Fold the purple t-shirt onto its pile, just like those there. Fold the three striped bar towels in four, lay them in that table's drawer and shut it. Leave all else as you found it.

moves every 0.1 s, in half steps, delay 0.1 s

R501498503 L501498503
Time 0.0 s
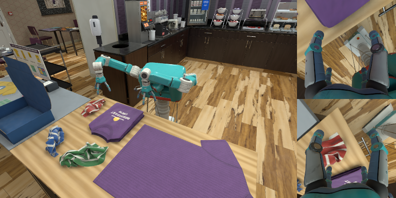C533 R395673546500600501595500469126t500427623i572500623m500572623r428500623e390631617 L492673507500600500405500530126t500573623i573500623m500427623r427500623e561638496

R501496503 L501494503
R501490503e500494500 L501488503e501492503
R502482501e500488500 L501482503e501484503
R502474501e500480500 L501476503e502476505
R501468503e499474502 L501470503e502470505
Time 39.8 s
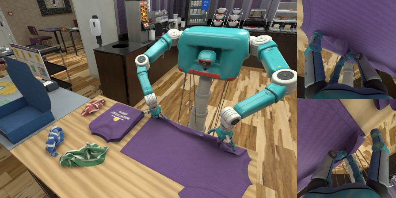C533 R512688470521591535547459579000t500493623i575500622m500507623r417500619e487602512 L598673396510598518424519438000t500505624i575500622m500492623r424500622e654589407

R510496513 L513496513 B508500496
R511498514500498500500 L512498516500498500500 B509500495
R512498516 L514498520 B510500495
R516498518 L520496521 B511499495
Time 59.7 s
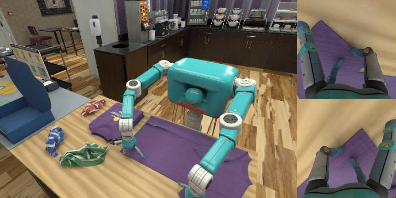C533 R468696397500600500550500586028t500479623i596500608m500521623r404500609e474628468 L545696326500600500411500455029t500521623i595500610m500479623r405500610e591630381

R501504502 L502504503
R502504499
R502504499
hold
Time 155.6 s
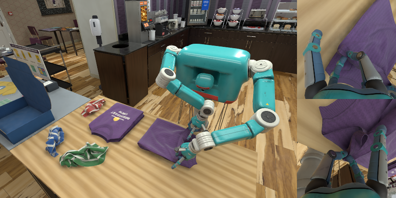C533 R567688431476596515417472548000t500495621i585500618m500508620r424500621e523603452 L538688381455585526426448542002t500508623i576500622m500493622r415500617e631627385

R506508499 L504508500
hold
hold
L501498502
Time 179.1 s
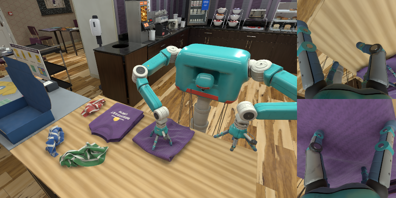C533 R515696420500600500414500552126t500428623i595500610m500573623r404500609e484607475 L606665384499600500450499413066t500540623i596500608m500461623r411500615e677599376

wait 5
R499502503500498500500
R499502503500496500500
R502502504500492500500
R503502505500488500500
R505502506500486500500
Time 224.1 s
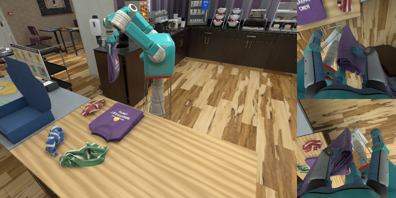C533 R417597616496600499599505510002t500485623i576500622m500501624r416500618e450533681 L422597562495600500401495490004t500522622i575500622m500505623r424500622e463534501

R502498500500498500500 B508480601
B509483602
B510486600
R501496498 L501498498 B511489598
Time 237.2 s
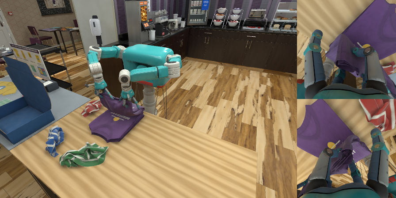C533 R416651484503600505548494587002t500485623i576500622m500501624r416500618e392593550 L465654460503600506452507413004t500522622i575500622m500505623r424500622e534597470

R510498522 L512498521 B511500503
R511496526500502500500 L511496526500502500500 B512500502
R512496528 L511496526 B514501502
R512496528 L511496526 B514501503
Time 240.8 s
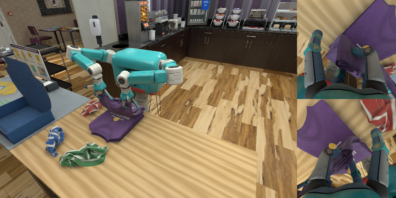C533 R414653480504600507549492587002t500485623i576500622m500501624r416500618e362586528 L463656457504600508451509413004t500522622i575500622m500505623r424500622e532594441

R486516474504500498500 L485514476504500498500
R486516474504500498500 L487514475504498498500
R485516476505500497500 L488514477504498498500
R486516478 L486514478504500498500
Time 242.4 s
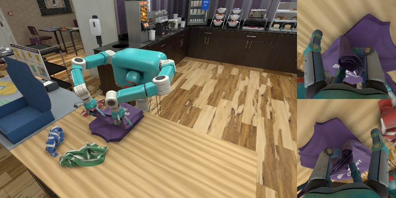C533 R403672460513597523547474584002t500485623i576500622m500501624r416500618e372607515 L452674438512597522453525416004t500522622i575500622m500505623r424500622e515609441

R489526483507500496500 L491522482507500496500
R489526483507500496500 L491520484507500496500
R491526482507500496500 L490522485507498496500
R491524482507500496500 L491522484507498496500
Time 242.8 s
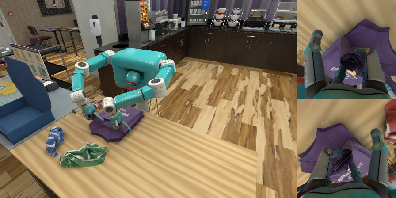C533 R400678456516595528546468583002t500485623i576500622m500501624r416500618e379613511 L450679434515595528454532417004t500522622i575500622m500505623r424500622e509614443

R491522484505500497500 L492520486505500497500
R493520490505500497500 L493516488504500495500
R494516494504500498500 L495512491504500495500
R497510495504500498500 L497508495
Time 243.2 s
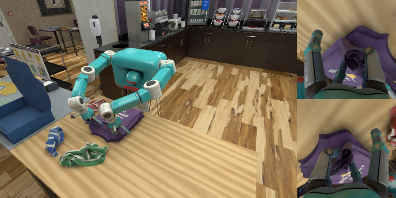C533 R399683454518593532545463581002t500485623i576500622m500501624r416500618e389620508 L449683431518593532455537419005t500523622i575500622m500505623r424500622e502618446

R498504496 L499506498
R500500500
L500502500
hold
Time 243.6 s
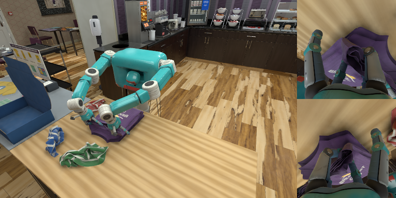C533 R398684453519593533545462581002t500485623i576500622m500501624r416500618e394622507 L448683431518593533455537419005t500523622i575500622m500505623r424500622e501618446

hold
hold
L500498500
Rm500468470
hold
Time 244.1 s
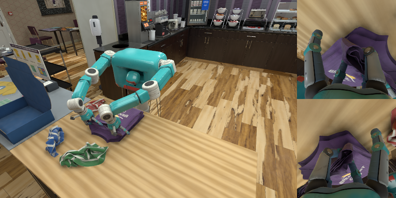C533 R399684453518593533545462581002t500485623i576500622m500500624r416500618e394622507 L448683431518593533455537419005t500523622i575500622m500505623r424500622e502618446

hold
L500502500
R499498498t500519488i503500499m500475477r498500499 L499504498t500480490i503500498m500525479r497500499
R499498498498500501500t500505495i511500494m500498493r493500495 Lt500491496i511500494m500504494r489500494
Rt500490500i514500492m500522500r494500496 L501502497498500501500t500502500i515500491m500479500r483500490
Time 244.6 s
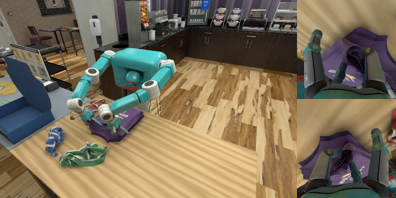C533 R399684453518593532545463581003t500485622i580500620m500502623r414500617e394622507 L448683431518593533455537419007t500523622i579500620m500503624r421500620e501619446

R497496499498500501500t500486501i516500489m500527500r491500492 L499500498t500506501i514500491m500468500r485500490
R499494498t500485502i511500491m500528501r493500494 L499498498498500501500t500507501i510500493m500467498r490500492
R502492499498500501500t500493501i505500495m500515501r494500495 Li507500495m500474498
Rt500498500i503500497m500505500 L500494500496500502500t500501500i505500496m500490499
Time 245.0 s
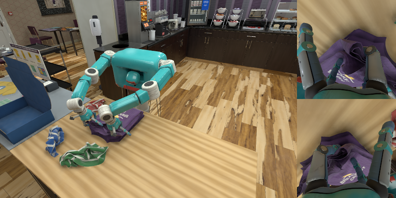C533 R398683452518593531545464581045t500471623i593500611m500529623r405500609e394621507 L448684430518593532455536419044t500529623i594500611m500472622r408500612e501619446

R500496500498500501500t500501500 L500494500m500499501r496500496
R500496500i503500497m500499500 Lm500503501
R500494500498498501500i503500497 L500496500m500503501
L499496498498500501500
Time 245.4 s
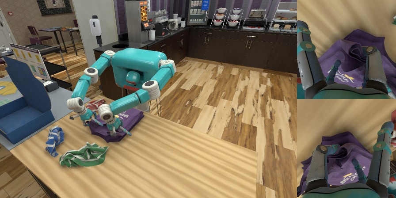C533 R398683452517594531545465582044t500471623i592500612m500529623r404500608e393621507 L448683429517594531455535418045t500529623i596500609m500470623r408500612e502618446

R498496501498500501500i506500495
hold
Ri503500497 L501496502
Ri502500498
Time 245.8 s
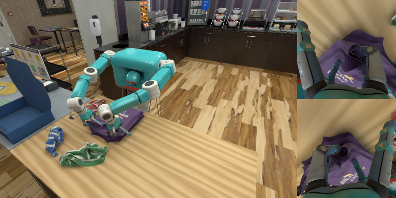C533 R398683452517594530545466582043t500472623i596500609m500529623r404500608e392620507 L448683429517594530454534418044t500529623i596500608m500471623r408500612e502618446

hold
Ri502500498
Ri503500497
R501496497496500502500 L498494496496500502500
R498494492491500505500 L493492490492502506500
R493492488484500509500 L489490483487502509500
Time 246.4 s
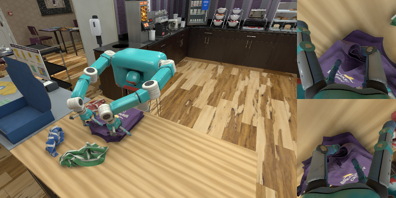C533 R398683451516595528546468583043t500472623i594500610m500529623r404500608e390619508 L447683428516595528454532417044t500529623i596500608m500471623r408500612e502617446

R489494483481500510500 L486490478481500510500
R488494482481502510500 L486492474479500511500
R489494479481502510500 L486494474479500511500
R489496479480500513500 L485496472481500510500
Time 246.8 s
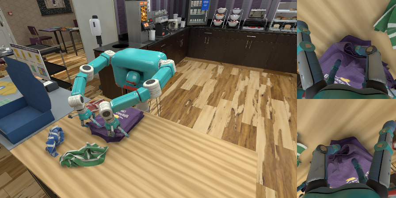C533 R395682447509598515548482586043t500472623i594500610m500529623r404500608e383615510 L444682423508599515451517414044t500529623i596500608m500471623r408500612e504615445

R489496479480500513500 L485496472482500512500
R488494477479500511500 L484496470478500514500
R486492474475500513500 L481494469475500513500
R484492475474500514500 L481492469475500513500
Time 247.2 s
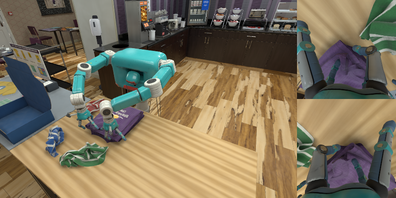C533 R392682441500600500548501587043t500472623i594500610m500529623r404500608e380612511 L440681416499600499451499413044t500529623i596500608m500471623r408500612e506613444

R486492478474500514500 L483492473475500516500
R492488486479500511500 L491490482480498513500
R499484494486500508500 L496486493486500508500
R500478500493500504500 L500480500491500505500
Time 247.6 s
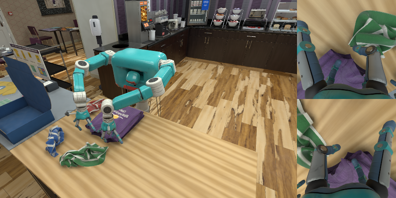C533 R389680436490598483547520586043t500472623i594500610m500529623r404500608e376608513 L437680410490598483452480414044t500529623i596500608m500471623r408500612e509611443

R502474504496500502500 L502474504495500503500
R502466504496500502500 L504468503
R503460505496500502500 L505462504498500501500
R504458507496500502500 L504458507496500502500
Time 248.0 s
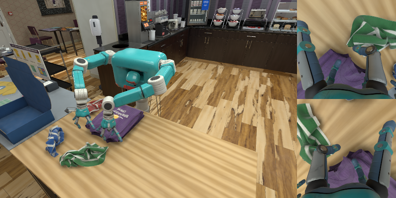C533 R389675436489597479547524585043t500472623i594500610m500529623r404500608e374603515 L437674410488597480452476415044t500529623i596500608m500471623r408500612e511607443

R504458507 L504458507
R504462507498500501500 L504462507498500501500
R504470507 L504472507
R503482505 L503480505
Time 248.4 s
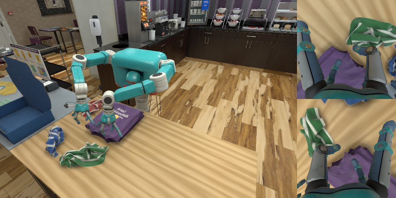C533 R390667438488597477547526585043t500472623i594500610m500529623r404500608e373598516 L438667411487597478452474416044t500529623i596500608m500471623r408500612e513602443

R502490504
hold
hold
R503496505t500501500i502500498 L503498505t500499500m500501500
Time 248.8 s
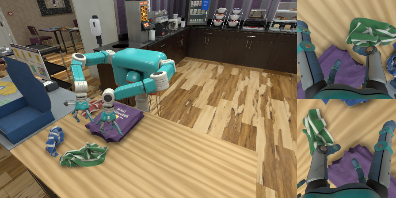C533 R390665438488597478547526584043t500472623i594500610m500529623r404500608e373597517 L438665412487597478452474416044t500529623i596500608m500471623r408500612e513602443

R511492521t500505500m500495500 L513492520t500495500m500505500
R522486541502500499500t500505500 L524486541502500499500
R535482561505500497500t500505500m500495500 L536484562505500497500t500495500m500505500
R542484575507500496500t500505500m500495500 L542484575507498496500t500495500m500505500
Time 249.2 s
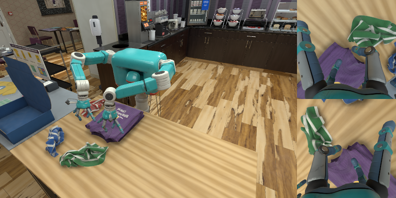C533 R393664444488597479547525585035t500476623i594500611m500525623r404500608e369593520 L441664418488597479452476416036t500525623i596500608m500475623r408500612e519599442

R543486579507500496500t500505500m500495500 L546486577507498496500t500495500m500505500
R544490581509500495500t500505500m500495500 L547490579506500494500t500495500m500505500
R545492580509500495500t500505500m500495500e488472520 L545492580508500494500t500495500m500505500e530478502
R544494578507500496500t500505500m500495500 L545494580509500495500t500495500m500505500e529478503
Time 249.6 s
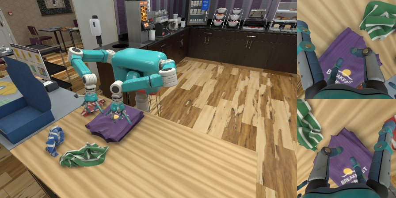C533 R403662461491598484548518586024t500482623i594500611m500520623r404500608e365587525 L451662435491598483452481414025t500518623i596500608m500481623r408500612e527594441

R544496581509500495500t500505500m500495500 L545498580509500495500t500495500m500505500
R545500585509500495500t500505500m500495500 L546500582509500495500t500495500m500505500
R549506587509500495500t500505500m500495500 L549504587509500495500t500495500m500506500
R550510589511500494500t500505500m500495500 L551510591511500494500t500495500m500506500
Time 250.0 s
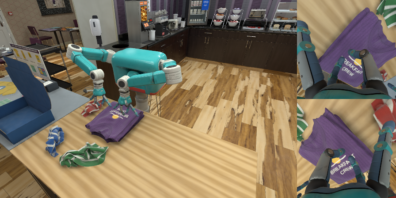C533 R413662479494599489548512587012t500488623i594500611m500514623r404500608e364583528 L461662452494599489452488413013t500512623i596500608m500486623r408500612e533592442

R549516587511500494500t500505500m500494500 L549516587511500494500t500495500m500506500
R545522580511500494500t500505500m500494500e508498494 L545522580511500494500t500495500m500506500
R538528566509498495500t500505500m500494500 L538526566509500495500t500495500m500506500
R529534550507498496500m500495499 L530532552509500495500t500497498m500505497
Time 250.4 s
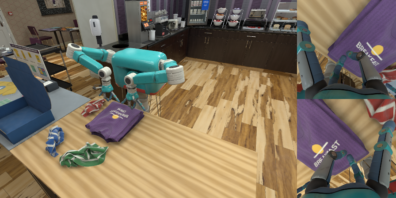C533 R423666497498600497549504587000t500494623i594500611m500508624r404500608e365583527 L471667470498600497451496413000t500506623i596500608m500493624r408500612e534594441

R520548537505500497500t500507496i502500499m500489494r501500501 L520548537t500489494i497500503m500516490r498500498e486524496
R513558525t500516489i499500501m500477484r503500503 L511558526t500481487i495500504m500527479r501500500e481534494
R508556514t500510494i493500505m500485491r507500505 L508554514t500487493i495500504m500519488r505500504
R506542506t500503498i495500504m500494497r507500505 L504542507t500496497i495500504m500509495r508500506
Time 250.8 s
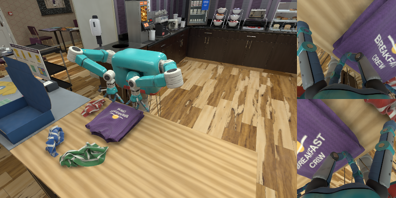C533 R427677504500600500548500588000t500497623i594500611m500505623r405500610e367590523 L475678478500600500451500413000t500503622i593500611m500495623r410500614e531600440

R503524505t500507496i495500504m500489493r505500504 L502524504t500498499i495500504m500505498r503500502
Rt500516489i496500503m500476483r506500504 L501506502t500489493i495500504m500517489r499500499
Rt500524482m500467471 L501498502t500480486i495500504m500528477
Rr506500504 Lt500477482m500532471r497500498
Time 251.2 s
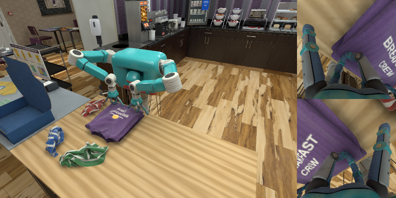C533 R427682505500600500548500588000t500497623i587500616m500505623r413500616e367592522 L475682478500600500451500413000t500504623i588500616m500496623r416500618e531603440

Ri497500502r506500503 Lr498500499
R500498500i497500502r506500503 Li499500500r499500499
Ri497500502r505500503
R501498497r505500502 Lr501500500
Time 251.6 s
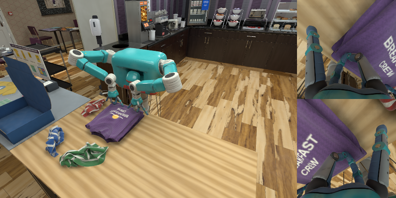C533 R427682505500600500548500588000t500498622i584500618m500505623r420500620e367592522 L475682478500600500451500413000t500503622i584500618m500496623r415500617e531603440

Lr503500502
R500498500r503500501 Li503500498r505500503
Ri499500500
Lr502500501
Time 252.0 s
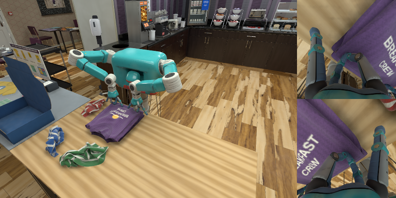C533 R427682504500600500548500588000t500498622i583500619m500505623r425500622e367593522 L475682478500600500451500413000t500503622i581500620m500496623r418500619e531603440

R501498502i499500501 Lr502500501
R501500502i497500502 L501500502
Ri497500501 Lr502500501
R501500502i501500499 L501502502
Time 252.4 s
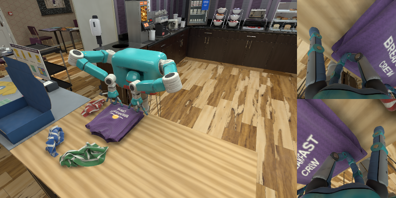C533 R427683504500600500548500588000t500498622i580500621m500505623r425500622e367593522 L475683478500600500451500413000t500503622i582500619m500496623r420500620e531603440

R501502502i500500499
Ri498500501 L501502502
R500500500i496500502 Lr501500500
R500500500i496500502 L500500500
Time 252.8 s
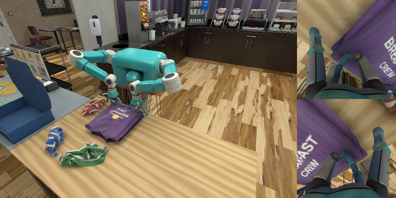C533 R427683504500600500548500588000t500498622i578500621m500505623r425500622e367593521 L475683478500600500451500413000t500503622i582500619m500496623r421500621e530604440

R501500502 L500500500r502500501
L501502502r503500501
R501500502
Ri499500500
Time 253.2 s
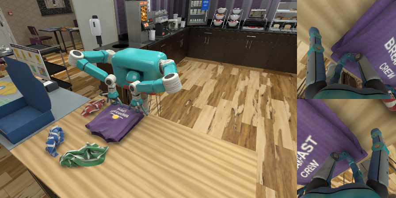C533 R427684504500600500548500588000t500498622i576500622m500505623r425500622e367594521 L475684478500600500451500413000t500503622i582500619m500496623r424500622e530604440

hold
L501500502
R501500502
L501500502
R501500502 L501500502
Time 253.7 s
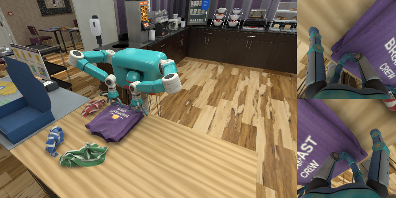C533 R427684504500600500548500588000t500498622i575500622m500505623r425500622e367594521 L475684478500600500451500413000t500503622i583500619m500496623r425500622e530604440

hold
R501500502 L503500501
hold
hold
R500498500
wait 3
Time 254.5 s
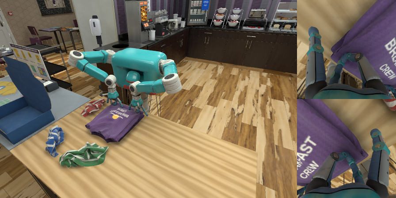C533 R427684504500600500548500588000t500498622i575500622m500505623r425500622e367594521 L475685478500600500451500413000t500503622i583500619m500496623r425500622e530605440

hold
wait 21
R501500502 L500500500
hold
R501500502 L501500502
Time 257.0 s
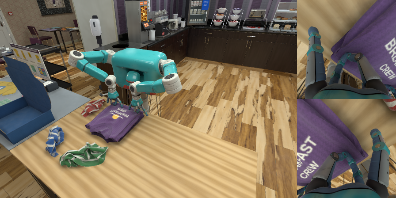C533 R427685504500600500548500588000t500498622i575500622m500505623r425500622e367594521 L475685478500600500451500413000t500503622i583500619m500496623r425500622e530605440

R501500502 L501500502
R501502502 L501502502
hold
hold
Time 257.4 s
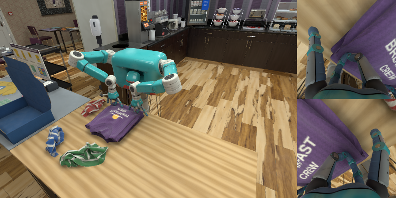C533 R427685504500600500548500588000t500498622i575500622m500505623r425500622e367595521 L475685478500600500452500413000t500503622i583500619m500496623r425500622e530605439

R501500502 L501500502
hold
R500502500
L501502502
R501500502
hold
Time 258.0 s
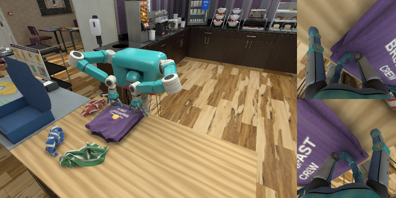C533 R427685504500600500548500588000t500498622i575500622m500505623r425500622e367595521 L475685478500600500452500413000t500503622i583500619m500496622r425500622e530605439

R501500502
R501502502
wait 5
R498478501 L499480498t500479483
R497454499t500517487i503500499m500474478r497500499 L498456496t500484487i504500497m500526478r497500499
R494434494t500499496i510500495m500493492r490500495 L495436491499500498500t500500496m500507492r490500495
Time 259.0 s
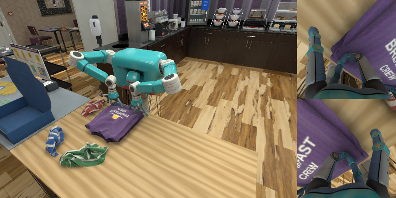C533 R427683504500600500548500588000t500498622i575500622m500505623r425500622e366592522 L475683478500600500452500413000t500503622i583500619m500496623r425500622e531603440

R492426489501502502500t500484500i517500490m500513499r485500491 L491426484t500514501i509500493m500486500r483500490
R487428480t500480502m500519501r486500491 L487430475t500518501m500481501r485500490
R484438470t500484502i511500492r489500492 L483440468t500516502i508500494m500482503r489500492
R484454470i507500494r493500494 L482456471r494500495
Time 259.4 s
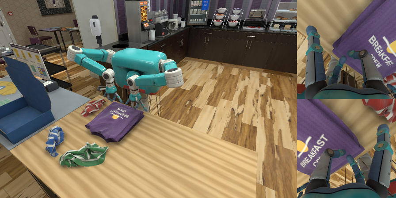C533 R424668501499600500549500587021t500482623i591500613m500516622r410500613e364584527 L473669473500600500452500413020t500517622i587500616m500484622r409500613e534594441

R485470476r495500496 L487468475
R492484486 L493482488
R498492496 Li503500497r498500498
Li503500497
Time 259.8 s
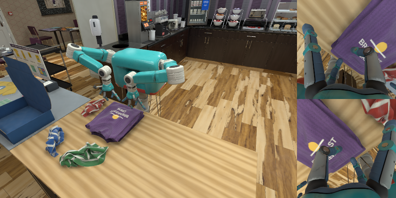C533 R422663496499600500549500587033t500477623i596500608m500523623r403500608e363583528 L470663469500600500452500413032t500523623i590500614m500477623r406500610e534592442

R501498502 Li504500497
hold
hold
Li503500497
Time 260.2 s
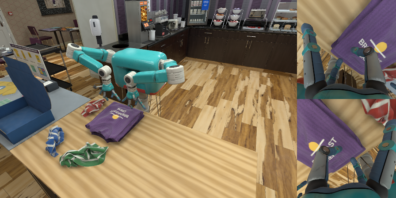C533 R422663496499600500549500587033t500477623i596500608m500523623r403500608e363583528 L470663469500600500452500413033t500523623i592500612m500477623r405500610e534592442

R502498504 L501500502i503500497
Li503500497
hold
hold
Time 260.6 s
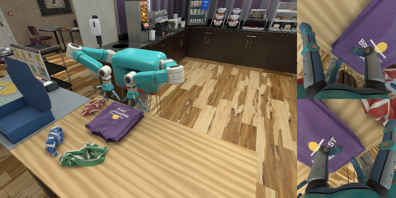C533 R422663496499600500549500587033t500477623i596500608m500523623r403500608e363583528 L470663469500600500452500413033t500523623i593500612m500477623r405500610e534592442

E492497
E468487
E436473
E407460
E392454
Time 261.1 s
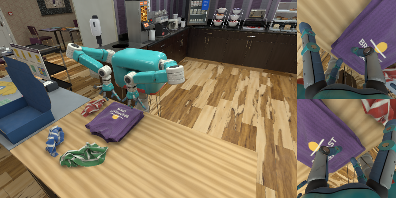C533 R422663496499600500549500587033t500477623i596500608m500523623r403500608e364583528 L470663469500600500452500413033t500523623i593500612m500477623r405500610e534592442

E398456
E423467
hold
hold
